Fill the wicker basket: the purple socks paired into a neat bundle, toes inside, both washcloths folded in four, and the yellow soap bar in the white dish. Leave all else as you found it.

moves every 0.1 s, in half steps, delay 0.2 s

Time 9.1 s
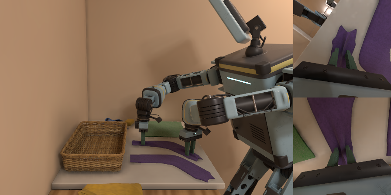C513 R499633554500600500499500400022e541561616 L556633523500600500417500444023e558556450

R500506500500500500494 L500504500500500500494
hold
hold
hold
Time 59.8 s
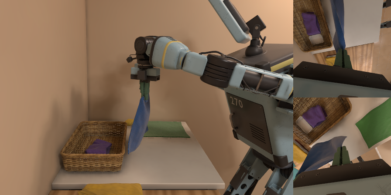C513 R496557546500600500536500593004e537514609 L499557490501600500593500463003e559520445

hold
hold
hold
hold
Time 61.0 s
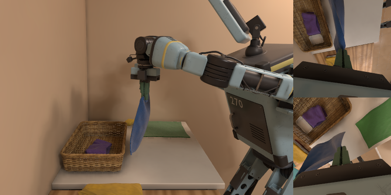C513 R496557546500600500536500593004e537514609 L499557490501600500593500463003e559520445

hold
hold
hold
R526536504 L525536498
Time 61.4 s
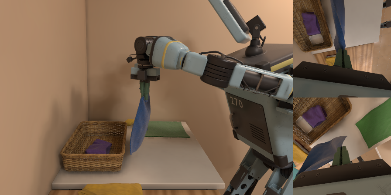C513 R496557546500600500536500593004e537514609 L499557490501600500593500463003e559520445

R551574508 L553574497
R563588510 L566588496
R567580508 L568580497
R571580509 L572580500
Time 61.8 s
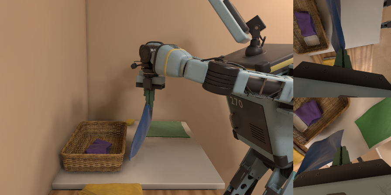C513 R503567547500600500536500593004e538518613 L506568490500600500593500463003e559525438

R570578507e512526528 L572580502
R572578506e510526524 L574578501
R574576505e508528518 L576578500
R574574505e506530515 L575576503
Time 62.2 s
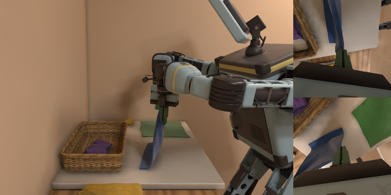C513 R519585548500600500536500593004e541524620 L522585490500600500593500463003e561535426

R574574505e504532509 L575574503
R574578505e501536506 L574576501
R567572504e498534501 L568570501
R543542503 L542544502
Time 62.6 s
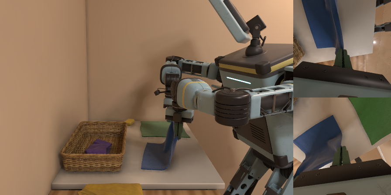C513 R535602549500600500536500593004e542531624 L538602491500600500593500463003e564544420

R513512501
L502502499
R498500501
hold
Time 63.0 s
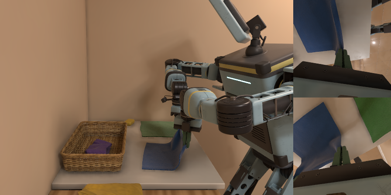C513 R543609549500600500536500593004e542536624 L546609491500600500593500463003e565550418

R500500500500500500500
hold
R494502501500502500500 L493502499500502500500
R465512500500512500500 L460512498500512500500
R436522499500522500500 L423524498499522498500
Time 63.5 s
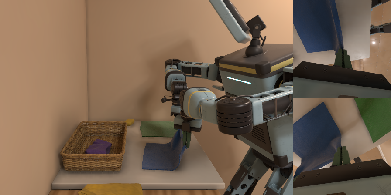C513 R542609549500600500536500593004e542536624 L546609491500600500593500463003e565550418

R423530498500518500500 L408530498499518498500
R422532496500510500500 L408532498499510503500
R429534496e486508478 L412534498
R435536495 L419536498
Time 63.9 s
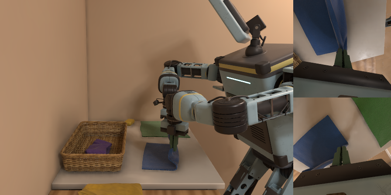C513 R529615549501600500546499589004e541538622 L530615491502600500588498452003e564551422

R440538497 L428540498
R445542498 L435542500
R451542497 L439542500
R457538497499500503536 L447538499501500502537
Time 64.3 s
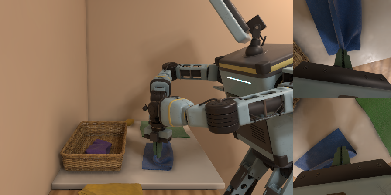C513 R515623548501600500547499588004e538541617 L513623490501600500587499452003e561554431

R473522498 L469522498
L489506500
R499494498500500500500 L498494501
R502486499 L502484499
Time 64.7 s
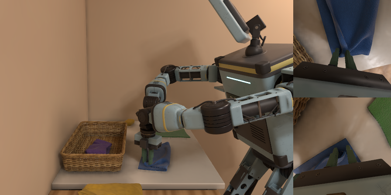C513 R508629548500600500547500588034e536545613 L504629490501600500588499452027e560558440

R502460495501498502500 L505458491500498500500
R503438488502494504500e497466503 L508434479500494500500
R510448472501488508500e492468491 L522436454500484500500
R519474457502482510500 L536456428499476498500e519470413
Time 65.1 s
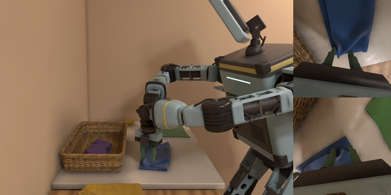C513 R508623547499600500546500589040e536543613 L505623489500600500588500453040e560556438

R517482449503480512500 L540462415499472498500
R517486449501480513500 L542466415499472498500
R517488449501480513500 L542468415500472500500
R517486449501480513500 L540464415500472500500
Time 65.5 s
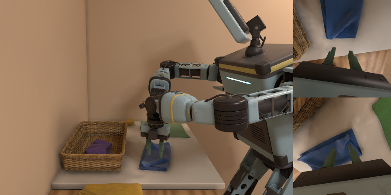C513 R511616538491600501533502594040e533538609 L512613473501600500595499469040e563549421

R519486448501480513500 L542464415499472498500
R519486448502478514500 L542466415499472498500
R517486449504478514500 L543466416499472498500
R517486454503482512500e489488455 L539468423499474498500
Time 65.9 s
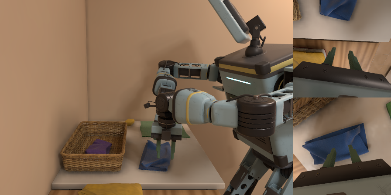C513 R515614526481598500518504598040e530537601 L522605455500600500599500490040e574545403

R512492471501490506500e494490472 L523480451500484500500
R502498490499496503500
L501500502
R499500503 L499500503499500498500
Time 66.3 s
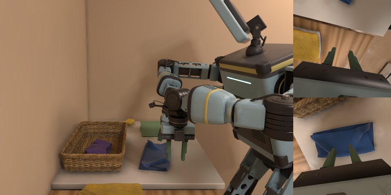C513 R518611518474597499507503600040e528535592 L528599441500600500600500505040e585542391

R500504500
R495532498500502500500
R489564496500504500500
R488578497500506500500
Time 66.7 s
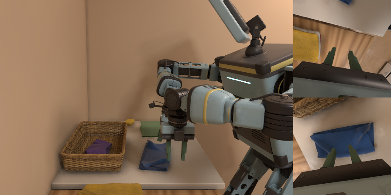C513 R518612518474597499507503600040e528535592 L528599442501600500600499505040e584542391

R488574497500506500500e498540481
R494560496e500530485
R498544501500500500460e501524491
R500524500
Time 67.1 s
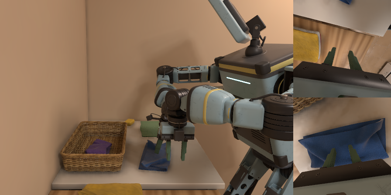C513 R515628518474597500511503599040e528544588 L528599442501600499600499505040e584542391

hold
R502510499
R501510502
hold
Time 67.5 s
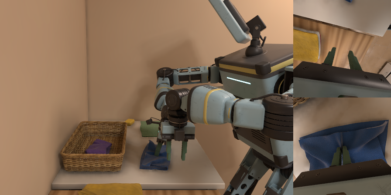C513 R515632517474597500511503599005e528547587 L528599442501600499600499505040e584542391

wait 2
R501502502
R499464503
R494420502500498500500
R494394501500496500500e501436517
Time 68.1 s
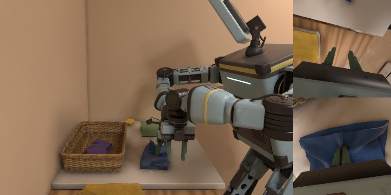C513 R515632517474597500510503599004e528547587 L528599442501600500600499505040e584542391

R494394501502494499500e502434514
R486398502e504440515
R476406504499496498500e507448517
R460412504500494500500
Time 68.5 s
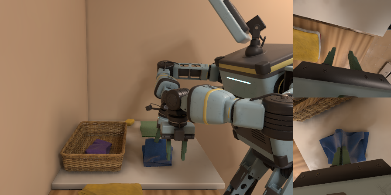C513 R514612518474597499508503600004e528536591 L528599442501600500600499505040e584542391

R449420507500492500500
R434428509500492500500
R421436510500492500500
R417438509500492500500
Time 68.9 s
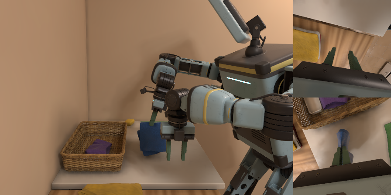C513 R506592519474597498504503600004e530526595 L528599442501600500600499505040e584542391

R415438510500492500500
R415438510501492502500
R419442509501492502500
R450464506
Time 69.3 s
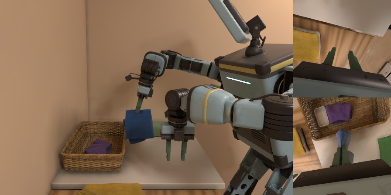C513 R488578521475597496498503600004e530522594 L528599442501600499600499505040e584542391

hold
R500500500
hold
R500500500
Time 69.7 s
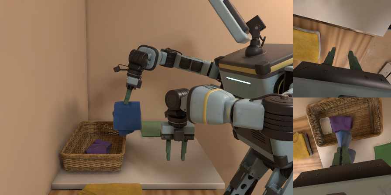C513 R477570522475597496495503600004e530520591 L528599442501600500600499505040e584542391

hold
hold
hold
hold
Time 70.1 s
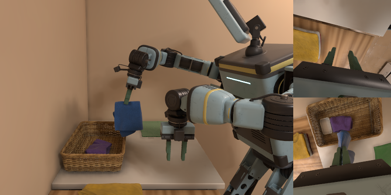C513 R477570522475597496495503600004e530520591 L528599442501600500600499505040e584542391

hold
hold
hold
hold
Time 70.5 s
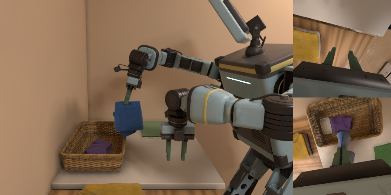C513 R477570523475597496495503600004e530520591 L528599442501600500600499505040e584542391

hold
hold
hold
hold
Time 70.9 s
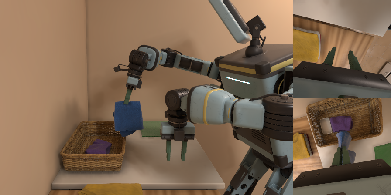C513 R477570523475597496495503600004e530520591 L528599442501600500600499505040e584542391

hold
hold
hold
hold
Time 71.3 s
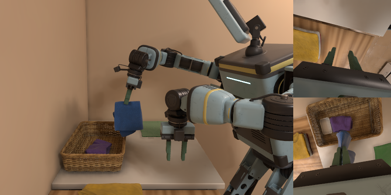C513 R477570523475597496495503600004e530520591 L528599442501600500600499505040e584542391

hold
hold
hold
hold
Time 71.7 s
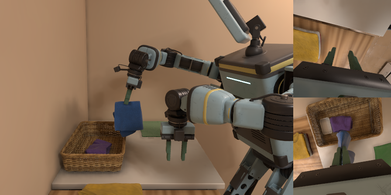C513 R477570523475597496495503600004e530520591 L528599442501600500600499505040e584542391

hold
hold
hold
hold
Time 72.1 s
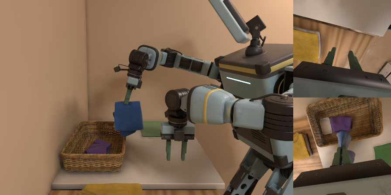C513 R477570523475597496495503600004e530520591 L528599442501600500600499505040e584542391

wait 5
R541484500503498501500e508478514
R581474500504498500500
R586492502504500500500
R572528502504500498500
R555564501
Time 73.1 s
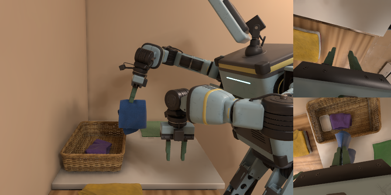C513 R486567522474596497494502600004e531516594 L528599442501600500600499505040e584542391

R545588498
R542590497
R543580499
R544568501e496524502
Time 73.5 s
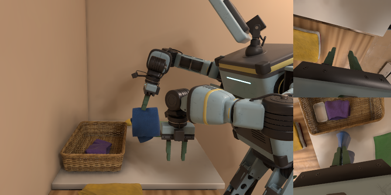C513 R499579522474597499494500600004e531520597 L528600442501600500600499505040e584542391

R541556500e497516499
R541552500
R542550502
R542552502
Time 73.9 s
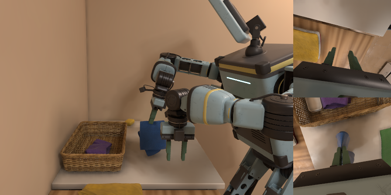C513 R508595522474597499494500600004e530526598 L528599442501600500600499505040e584542391

R542552502
R544552501
R539548501
R524528501
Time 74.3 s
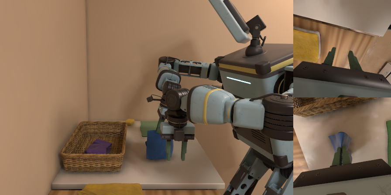C513 R517606522474597499494500600004e529532597 L528599442501600500600499505040e584542391

R507508501
R500500500
hold
R500500500
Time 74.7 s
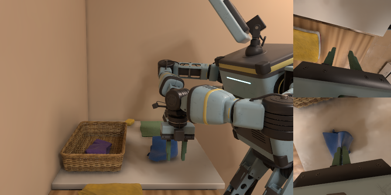C513 R523612523474597499494500600004e529536596 L528599442501600500600499505040e584542391

hold
R500504500
R506520499e498504494
R513538501
R516546502
R515548500
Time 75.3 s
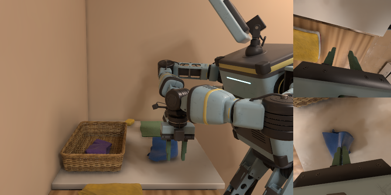C513 R523614523475597499494500600004e529537595 L528599442501600500600499505040e584542391

R515548500
R513544501500500500538
R510526502
R505510502
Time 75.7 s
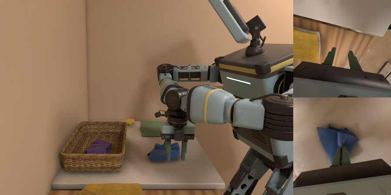C513 R527625523475597499494500600004e529543594 L528599442501600500600499505040e584542391

R503502501
R500492500e499488498
R498462496e497470499
R499436487e497460497
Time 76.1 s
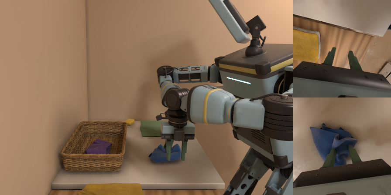C513 R528627523474597499494500600042e529545593 L528599442501600499600499505040e584542391

R495440463500500496500e493466475
R490456437501500491500
R486470421502500488500
R488478422502500488500
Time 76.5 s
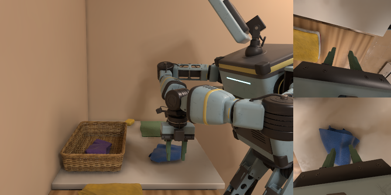C513 R527617519476597498494500600042e528538591 L528599442501600499600499505040e584542391

R494488450
R497494484499500498500
hold
hold
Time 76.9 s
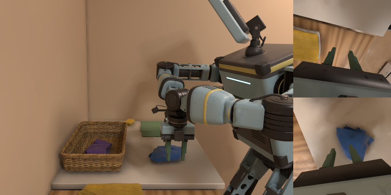C513 R525612504483599500494499600042e526537578 L528599442501600500600499505040e584542391

R470518496502474490493
R439536489506446482486
R426544490506436478500
R431540492507440480500
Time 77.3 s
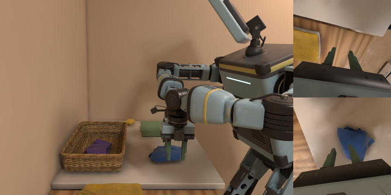C513 R523613504486599499487499599035e526538578 L528599442501600500600499505040e584542391

R458524494503462488500
hold
hold
R501500502
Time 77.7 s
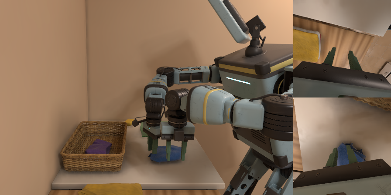C513 R509621502501600500449500586028e527544573 L528599442501600499600499505040e584542391

hold
hold
R503504501500500500508
R504506505500500500516
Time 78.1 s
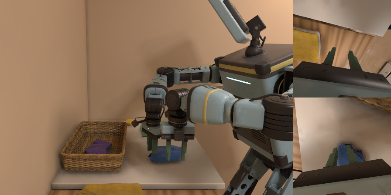C513 R509621502500600500449500586028e527544574 L528599442501600500600499505040e584542391

R505508507
R504510505
R503522503
R503534501
